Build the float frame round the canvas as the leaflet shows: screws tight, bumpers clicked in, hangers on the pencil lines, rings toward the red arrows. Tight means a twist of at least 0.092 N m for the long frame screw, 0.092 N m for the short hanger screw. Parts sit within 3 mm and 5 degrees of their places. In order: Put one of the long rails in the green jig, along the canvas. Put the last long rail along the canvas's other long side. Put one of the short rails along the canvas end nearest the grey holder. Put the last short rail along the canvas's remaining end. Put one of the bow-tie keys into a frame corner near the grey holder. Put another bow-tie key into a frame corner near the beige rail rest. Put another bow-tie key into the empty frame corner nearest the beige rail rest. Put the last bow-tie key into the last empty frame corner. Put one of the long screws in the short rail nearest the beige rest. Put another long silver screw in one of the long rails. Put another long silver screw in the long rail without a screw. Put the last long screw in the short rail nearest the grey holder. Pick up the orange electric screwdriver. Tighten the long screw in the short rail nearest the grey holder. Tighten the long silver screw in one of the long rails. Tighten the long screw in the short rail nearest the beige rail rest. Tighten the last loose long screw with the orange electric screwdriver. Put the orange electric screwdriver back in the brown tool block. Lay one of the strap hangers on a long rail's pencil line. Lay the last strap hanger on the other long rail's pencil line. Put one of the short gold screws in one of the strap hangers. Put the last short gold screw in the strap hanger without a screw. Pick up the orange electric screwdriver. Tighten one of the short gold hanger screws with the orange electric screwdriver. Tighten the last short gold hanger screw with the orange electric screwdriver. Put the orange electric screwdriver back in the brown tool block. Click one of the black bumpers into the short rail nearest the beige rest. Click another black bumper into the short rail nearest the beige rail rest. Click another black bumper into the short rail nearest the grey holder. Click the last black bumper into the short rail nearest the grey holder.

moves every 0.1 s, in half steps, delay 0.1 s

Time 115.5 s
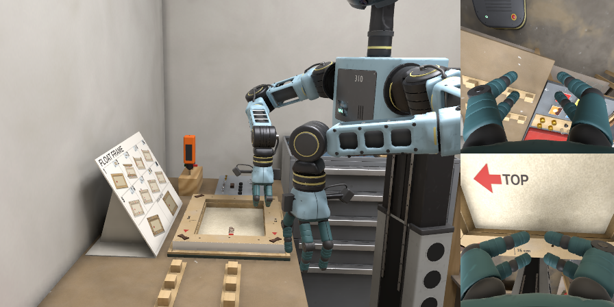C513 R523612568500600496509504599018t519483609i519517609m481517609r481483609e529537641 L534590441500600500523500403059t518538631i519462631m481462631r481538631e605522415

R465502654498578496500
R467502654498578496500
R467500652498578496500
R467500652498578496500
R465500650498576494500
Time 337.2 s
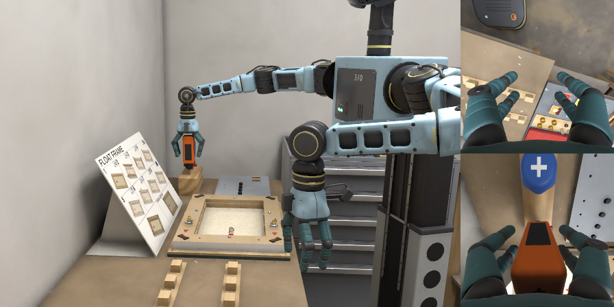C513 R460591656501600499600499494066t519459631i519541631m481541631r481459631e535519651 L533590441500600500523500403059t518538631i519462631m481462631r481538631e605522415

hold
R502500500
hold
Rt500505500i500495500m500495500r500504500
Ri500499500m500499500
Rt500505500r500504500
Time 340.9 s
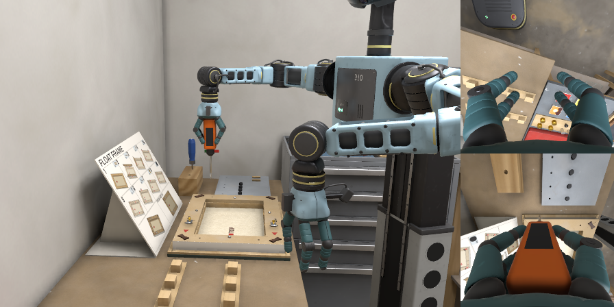C513 R483570621499600500600501494035t519478630i519529630m481527630r481479630e549515661 L533590441500600500523500403059t518538631i519462631m481462631r481538631e605522415

R593502363e475494487 Le498500498
R591502363
R592504365
R594504365500500498500
R593504363
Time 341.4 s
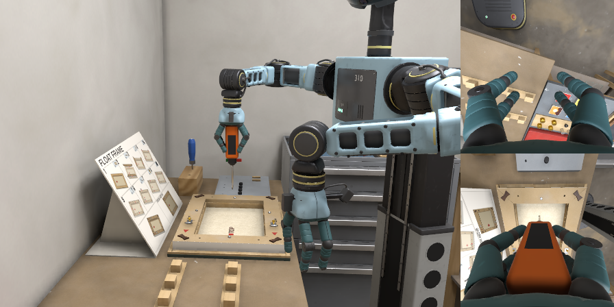C513 R504572589499600500600501494035t519478630i519529630m481527630r481480630e541514656 L533590441500600500523500403059t518538631i519462631m481462631r481538631e605522415

R593502363
R593502363e406488410
R594504365
R592506369
R586510378
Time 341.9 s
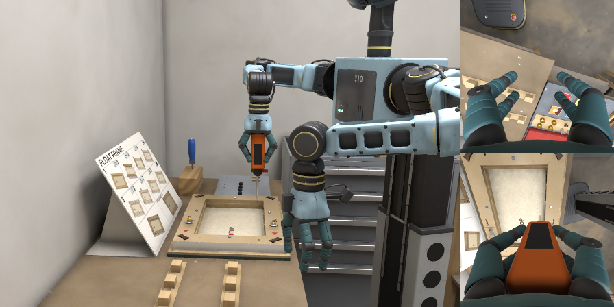C513 R521572563499600501600501494035t519478630i519529630m481527630r481480630e525512641 L533590441500600500523500403059t518538631i519462631m481462631r481538631e605522415

R566514411
R542518448
R521514479
R510508496
R504502502498500500500
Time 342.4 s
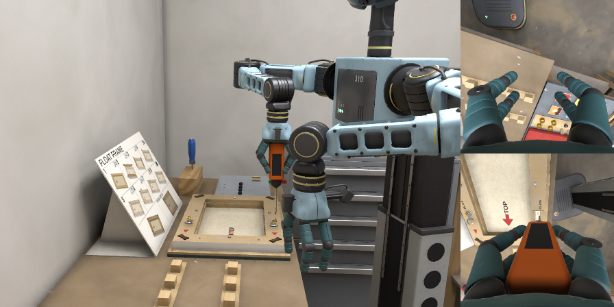C513 R531576548499600501600501494035t519478630i519529630m481527630r481480630e514513622 L534590441500600500523500403059t518538631i519462631m481462631r481538631e605522415

hold
R502498500
hold
hold
hold
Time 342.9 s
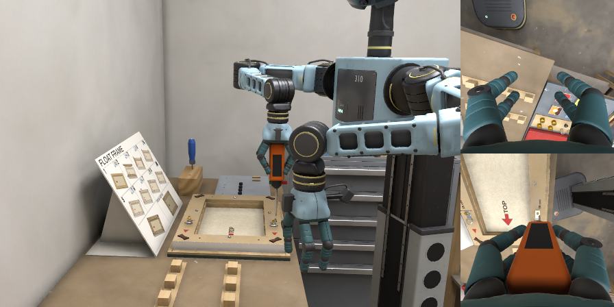C513 R531576548499600500600501494035t519478630i519529630m481527630r481480630e514514622 L534590441500600500523500403059t518538631i519462631m481462631r481538631e605522415

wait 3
R502498504
hold
hold
Ri501458479m501460480r501545469
hold
hold
R498502504
R494508506
R492512506
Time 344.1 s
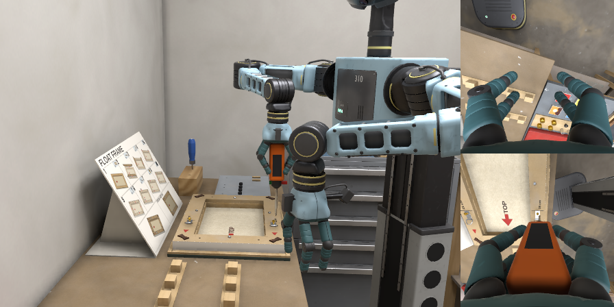C513 R531576548499600500600501494035t519478630i519529630m481527630r481480630e514514622 L534590441500600500523500403059t518538631i519462631m481462631r481538631e605522415

R492514506
R496510504t499531484i501458479m501460480r501544469
Ri501458479m501460480r501544469
R502500502i501458479m501460480r501544469
Ri501458479m501460480r501544469
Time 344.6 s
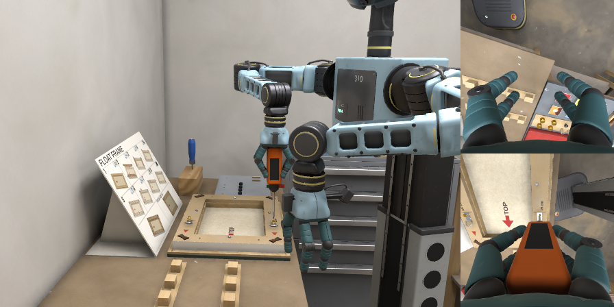C513 R530579549499600500600501494035t519478630i519529630m481527630r481480630e515515623 L533590441500600500523500403059t518538631i519462631m481462631r481538631e605522415

Ri501458479m501460480r501544469
R502498502i501458479m501460480r501544469
Ri501458479m501460480r501544469
R502500502i501458479m501460480r501544469
R502506502i501458479m501460480r501544469
R502510502i501458479m501460480r501544469
R502516502i501458479m501460480r501544469
R502518502i501458479m501460480r501544469
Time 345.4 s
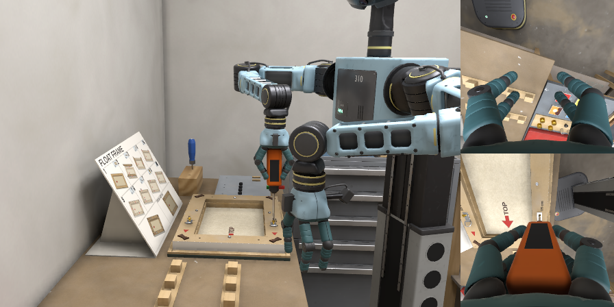C513 R530580549499600500600501494035t519478630i519529630m481527630r481480630e514516623 L534590441500600500523500403059t518538631i519462631m481462631r481538631e605522415

Ri501458479m501460480r501544469
R500514504i500457478m500458478
R500512504
R500510504
hold
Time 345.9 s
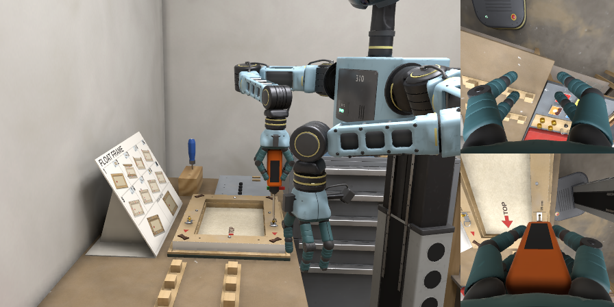C513 R530581548499600500600501494035t519478630i519529630m481527630r481480630e514516623 L534590441500600500523500403059t518538631i519462631m481462631r481538631e605522415

hold
hold
hold
hold
R502508502
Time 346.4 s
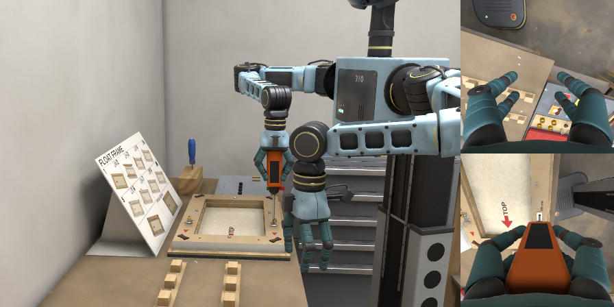C513 R530581548499600500600501494035t519478630i519529630m481527630r481480630e514516623 L534590441500600500523500403059t518538631i519462631m481462631r481538631e605522415

R502510502
hold
hold
hold
hold
